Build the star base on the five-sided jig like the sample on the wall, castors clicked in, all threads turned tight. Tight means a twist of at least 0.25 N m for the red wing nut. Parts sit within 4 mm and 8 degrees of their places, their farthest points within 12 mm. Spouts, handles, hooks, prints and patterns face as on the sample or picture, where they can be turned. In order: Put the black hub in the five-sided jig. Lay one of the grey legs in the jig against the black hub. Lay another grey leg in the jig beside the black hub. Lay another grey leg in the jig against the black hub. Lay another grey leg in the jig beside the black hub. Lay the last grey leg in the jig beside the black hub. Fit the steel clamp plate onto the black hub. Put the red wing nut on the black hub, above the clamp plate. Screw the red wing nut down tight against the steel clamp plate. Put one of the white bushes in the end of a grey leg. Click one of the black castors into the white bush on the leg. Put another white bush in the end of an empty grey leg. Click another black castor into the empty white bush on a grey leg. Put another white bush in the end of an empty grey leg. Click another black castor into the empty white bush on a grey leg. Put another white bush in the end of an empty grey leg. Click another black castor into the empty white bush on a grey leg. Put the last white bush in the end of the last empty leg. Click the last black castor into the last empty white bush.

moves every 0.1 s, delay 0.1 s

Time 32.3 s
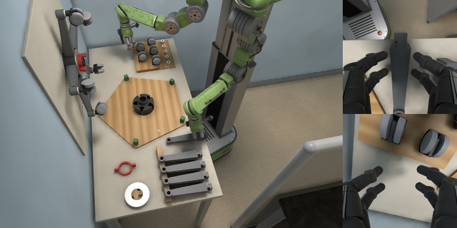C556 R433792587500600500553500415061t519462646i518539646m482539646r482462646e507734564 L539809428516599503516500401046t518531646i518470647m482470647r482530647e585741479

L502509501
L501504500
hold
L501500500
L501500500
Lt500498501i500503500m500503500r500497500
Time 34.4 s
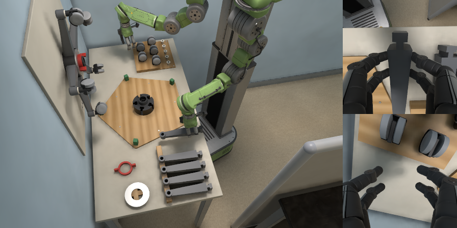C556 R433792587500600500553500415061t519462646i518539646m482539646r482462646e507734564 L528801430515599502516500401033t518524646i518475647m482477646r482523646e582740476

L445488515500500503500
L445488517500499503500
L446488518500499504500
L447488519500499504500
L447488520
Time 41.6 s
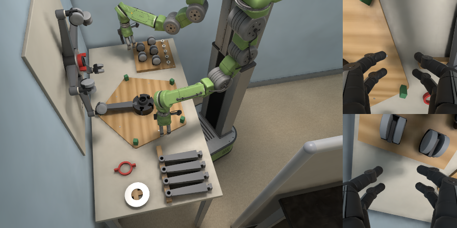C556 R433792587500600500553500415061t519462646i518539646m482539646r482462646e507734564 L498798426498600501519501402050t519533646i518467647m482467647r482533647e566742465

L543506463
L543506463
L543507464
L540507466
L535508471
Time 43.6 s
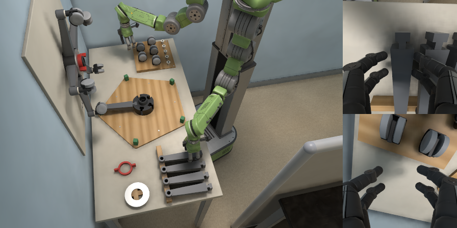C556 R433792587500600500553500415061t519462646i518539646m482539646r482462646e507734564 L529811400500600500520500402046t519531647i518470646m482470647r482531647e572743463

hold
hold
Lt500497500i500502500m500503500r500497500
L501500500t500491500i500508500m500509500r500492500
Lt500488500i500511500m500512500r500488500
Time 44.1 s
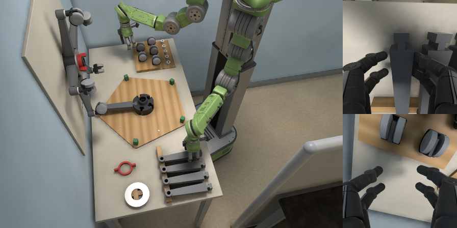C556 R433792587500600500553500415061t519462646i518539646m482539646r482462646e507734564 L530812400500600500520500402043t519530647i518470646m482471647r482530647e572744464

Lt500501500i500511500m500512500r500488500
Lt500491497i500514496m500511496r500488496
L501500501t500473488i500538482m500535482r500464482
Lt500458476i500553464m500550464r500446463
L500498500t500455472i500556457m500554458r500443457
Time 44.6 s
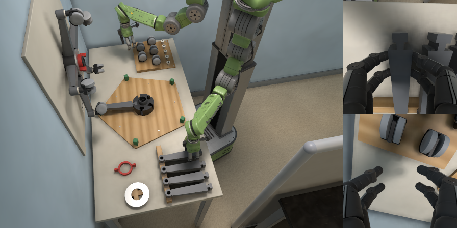C556 R433792587500600500553500415061t519462646i518539646m482539646r482462646e507734564 L530812400500600500520500402034t519525646i518475647m482478646r482525647e572744464

L500489500t500457473i500556458r500444458
L499479501r500445459
L494473506500503500500t500458475
L486471514500506500500
L474477525500510501500
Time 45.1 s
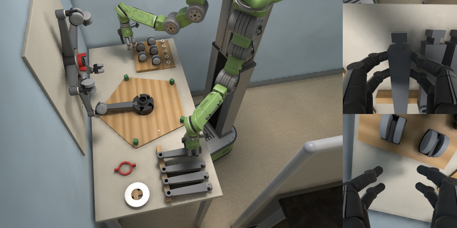C556 R433792587500600500553500415061t519462646i518539646m482539646r482462646e507734564 L528804402501600500517500402033t519524646i518475646m482478646r482524646e572743464

L465484534500513501500
L461488540501516500500
L462488541501516500500
L463489541501516501500
L463489542501516502500
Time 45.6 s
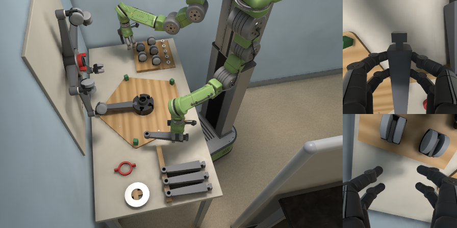C556 R433792587500600500553500415061t519462646i518539646m482539646r482462646e507734564 L510797420501600500493500400033t519524646i518475646m482478646r482524646e570741466

L464489543501516501500
L465489544500516501500
L466489544500516501500
L466489545501516501500
L467488545501516501500
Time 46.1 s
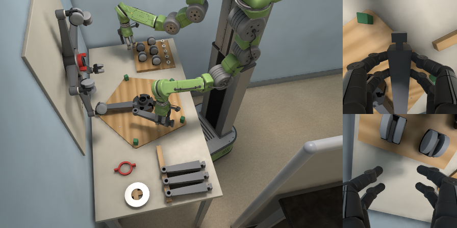C556 R433792587500600500553500415061t519462646i518539646m482539646r482462646e507734564 L491792442501600499465500406033t519524646i518475646m482478646r482524646e564740467

L468488546501516501500
L470488547501517501500
L471488547501517501500
L472490548501516501500
L472491548501516501500
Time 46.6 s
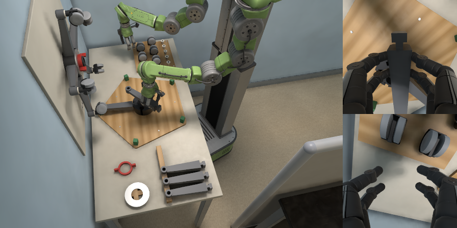C556 R433792587500600500553500415061t519462646i518539646m482539646r482462646e507734564 L475786466501600499440500420033t519524646i518475646m482478646r482524646e552736471

L473494549501516501500
L474496550501516501500
Re499501500 L475501550501516501500e475486518
L477506548501515501500
L482513540501513501500
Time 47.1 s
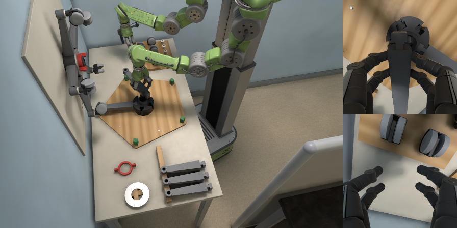C556 R433792587500600500553500415061t519462646i518539646m482539646r482462646e507734564 L461786492501600499420500440033t519524646i518475646m482478646r482524646e538731479

L487518531501510502500i500556457r500445460
L492519518501506502500
L497515508
L500508501
L501502500501500501500
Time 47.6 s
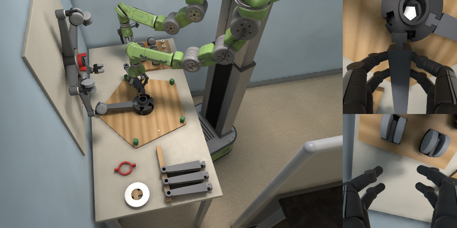C556 R433792587500600500553500415061t519462646i518539646m482539646r482462646e507734564 L456794503500600500413500451033t519524646i518475646m482478646r482524646e531728485

L501499499
hold
hold
hold
L501498499
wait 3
L496500495501503500500
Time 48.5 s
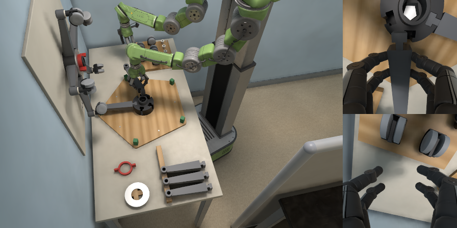C556 R433792587500600500553500415061t519462646i518539646m482539646r482462646e507734564 L455794503500600500413500451033t519524646i518475646m482478646r482524646e531728485

L490501492501505500500
L489501492
L493501495
L498501497
L500501499
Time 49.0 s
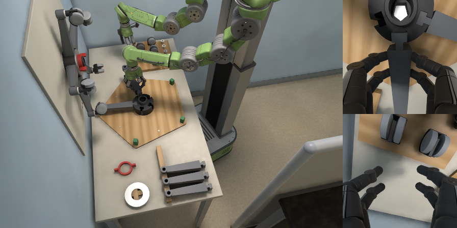C556 R433792587500600500553500415061t519462646i518539646m482539646r482462646e507734564 L451796501501600501411501455033t519524646i518475646m482478646r482524646e527726484

L503506499501500501500
L503509499502500502500
L502507499
L502504499
Lt499459476
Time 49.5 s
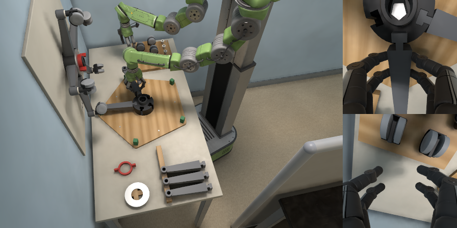C556 R433792587500600500553500415061t519462646i518539646m482539646r482462646e507734564 L451798500499600502411500454033t519524646i518475646m482478646r482524646e527727483

hold
L502503499
L502509499502500501500
L502515498
L502519498
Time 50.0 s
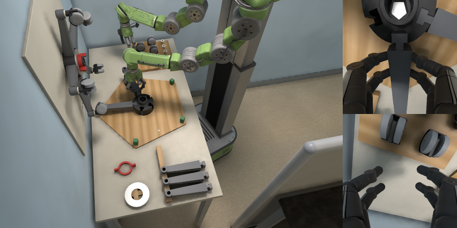C556 R433792587500600500553500415061t519462646i518539646m482539646r482462646e507734564 L451800500499600503411500454033t518524646i518475646m482478646r482524646e527727483

L502520498
L502519498
L503516498502501501500
L503512498
L503508498
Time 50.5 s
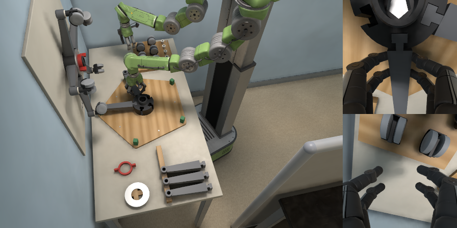C556 R433792587500600500553500415061t519462646i518539646m482539646r482462646e507734564 L451807500499600503411500454033t518524645i518475646m482478646r482524646e526727483

L502502499500500500500
L501498500498500499500
L501497500498500499500
hold
hold
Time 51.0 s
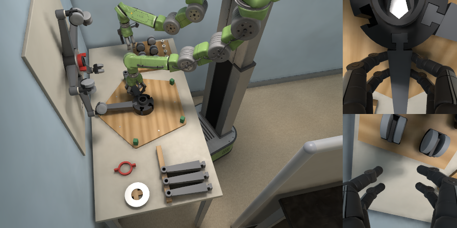C556 R433792587500600500553500415061t519462646i518539646m482539646r482462646e507734564 L451808500500600501411501454033t518524646i518475646m482478646r482524646e525727484

hold
L501499500t500477491i500534484m500533484r500467485
Lt500499500i500501500m500501500r500499500
Lt500501500i500499500m500499500r500501500
L501497500t500501500r500501500
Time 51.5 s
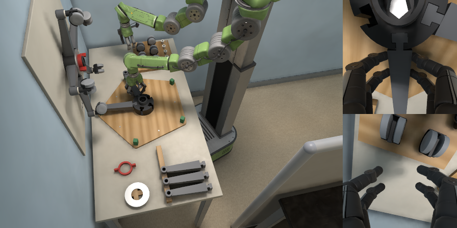C556 R433792587500600500553500415061t519462646i518539646m482539646r482462646e507734564 L451808500500600501411500454037t518526646i518473646m482476647r482525646e525727484

L501490500t500501500i500499500m500499500r500501500
L502480498t500502500i500499500m500499500r500501500
L508471491500498500500t500507500i500495500m500492500r500506500
L515468482500494500500t500505500
L523474470500490499500
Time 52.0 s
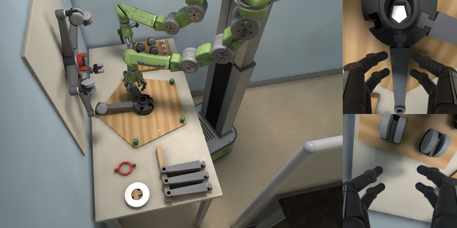C556 R433792587500600500553500415061t519462646i518539646m482539646r482462646e507734564 L453797497499600501413500451048t518532646i518468646m482469647r482531647e530729482

L529483459500487499500m500498500
L533492454499486499500t501501501
L534498453499485499500
L534501453500485499500
L534502453500485499500
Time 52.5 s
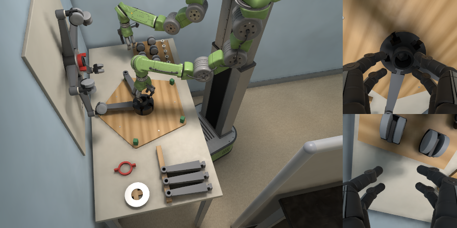C556 R433792587500600500553500415061t519462646i518539646m482539646r482462646e507734564 L467792477499600501425500434050t519533647i518467646m482467647r482533647e543734475

L535503453499485499500
L535505453499485499500
L534505452499485499500
L534505453500485499500
L534506453500485499500
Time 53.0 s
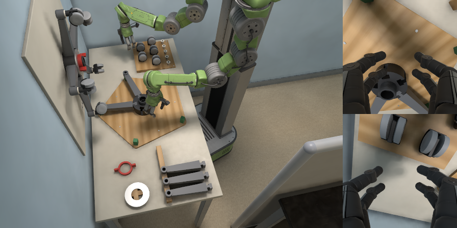C556 R433792587500600500553500415061t519462646i518539646m482539646r482462646e507734564 L485794451499600501447500415050t519533647i518467646m482467647r482533647e560739469

L534506453499485499500
L534505454499485499500
L534505454499485499500
L533505454500485500500
L533506453499485500500
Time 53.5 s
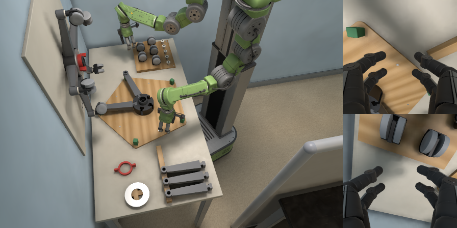C556 R433792587500600500553500415061t519462646i518539646m482539646r482462646e507734564 L500797430500600501469501405050t519533647i518467646m482467647r482533647e567740467

L533505453499486499500
L534505453499486499500
L534505453499485499500
L534506453499485499500
L533505454499485499500
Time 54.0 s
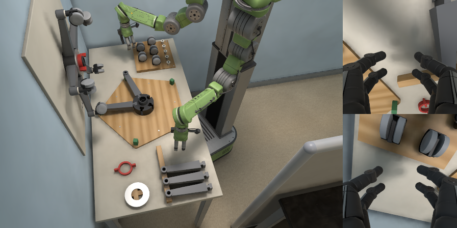C556 R433792587500600500553500415061t519462646i518539646m482539646r482462646e507734564 L518799404500600501497501400050t519533647i518467646m482467647r482533647e569741462

L533506455500486499500
L529507459500487500500
L524507466499489500500
L518506477499492499500
L512504485499495499500
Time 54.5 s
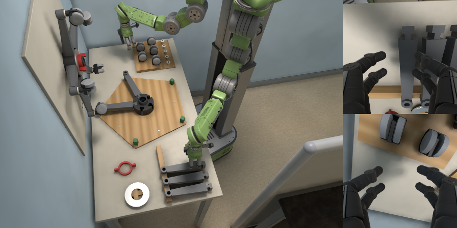C556 R433792587500600500553500415061t519462646i518539646m482539646r482462646e507734564 L531803386499600501517501401050t519533647i518467646m482467647r482533647e568740454

L506502492
hold
hold
hold
hold
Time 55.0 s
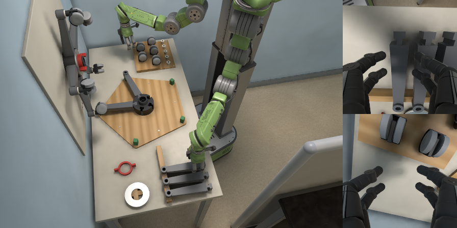C556 R433792587500600500553500415061t519462646i518539646m482539646r482462646e507734564 L533804383500600501520501402050t519533647i518467646m482467647r482533647e568740451

hold
L500500501
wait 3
L501505502t500497500i500503500m500503500r500497500
L500511504499499500500t500490498i500513498m500514497r500487497
L500515504t500497499i500503499m500504499r500496499
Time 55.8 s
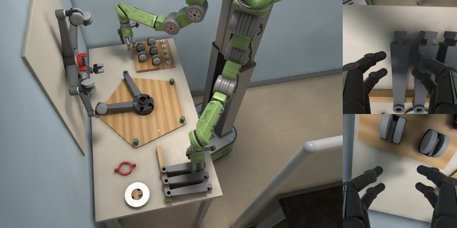C556 R433792587500600500553500415061t519462646i518539646m482539646r482462646e507734564 L533806384500600500520500402043t519530647i518471646m482471646r482529646e568740452

L500514503t500501500i500498500m500498500r500502500
L500511503500500501500r500506502
L500509505i500497501
L501506505r500502501
hold
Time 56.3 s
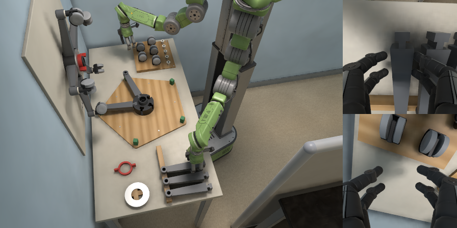C556 R433792587500600500553500415061t519462646i518539646m482539646r482462646e507734564 L532811385500600500520500402046t519531647i518469646m482470646r482531647e568741453

Lt499500500r500500499
hold
Lt500497500i500502500m500502500r500497500
L501500500t500492500i500508500m500508500r500491500
Lt500488500i500512500m500511500r500489500
Lt500501500i500511500m500511500r500488500
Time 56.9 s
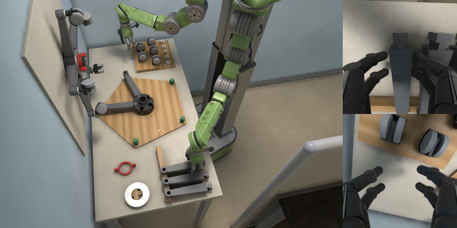C556 R433792587500600500553500415061t519462646i518539646m482539646r482462646e507734564 L532812386500600500520500402041t518528647i518471646m482472646r482529647e568742454

Lt500492497i500513496m500510497r500488497
Lt500474488i500537482m500533484r500464483
L500500500t500458476i500553464m500550465r500446463
Lt500456473i500556458m500553459r500444457
L501497500m500553460r500445458
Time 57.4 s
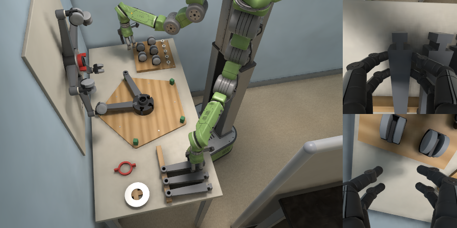C556 R433792587500600500553500415061t519462646i518539646m482539646r482462646e507734564 L532812386500600500521500402034t518524646i518475646m482477646r482524646e568742454

L501489500t501458475r500446460
L500480501
L493473507500497500500
L486473516500492500500
L475479527500486500500
